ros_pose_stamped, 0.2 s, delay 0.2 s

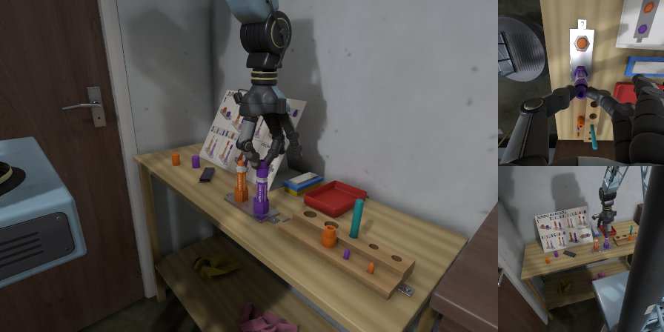R 586 -11 955, 1 0 -100, 100 -6 1, 14, tips 0 -20 175, 30 99 175, 0 18 177, -30 98 175. Camera 134 -455 1179, 63 69 -36, 74 -67 1
pose: {position: {x: 0.5864, y: -0.0106, z: 0.9547}, orientation: {x: 0.728, y: 0.686, z: 0.002, w: 0.002}}
gripper: {position: 0.0141}
thumb: {thumb_x: 0.0000, thumb_y: -0.0196, thumb_z: 0.1752}
index: {index_x: 0.0303, index_y: 0.0986, index_z: 0.1752}
middle: {middle_x: 0.0000, middle_y: 0.0178, middle_z: 0.1774}
ring: {ring_x: -0.0303, ring_y: 0.0985, ring_z: 0.1752}

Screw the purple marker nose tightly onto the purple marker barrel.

pose: {position: {x: 0.5875, y: -0.0108, z: 0.9533}, orientation: {x: 0.933, y: 0.361, z: 0.002, w: 0.002}}
gripper: {position: 0.0000}
thumb: {thumb_x: 0.0000, thumb_y: -0.0070, thumb_z: 0.1704}
index: {index_x: 0.0303, index_y: 0.0985, index_z: 0.1753}
middle: {middle_x: 0.0000, middle_y: -0.0015, middle_z: 0.1694}
ring: {ring_x: -0.0303, ring_y: 0.0984, ring_z: 0.1753}
